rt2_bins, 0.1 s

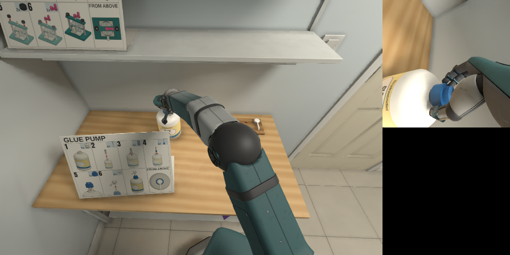R 441 662 189, 42 5 -90, 4 100 7, 51, tips 15 14 125, 21 80 126, 4 80 125. Base. Head 34 50. Camera 4 217 779, 53 36 -77, 56 -83 0

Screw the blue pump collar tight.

0 128 128 128 128 130 127 135 128 132 128 129 124 129 128 124 128 128 128 128 128 128
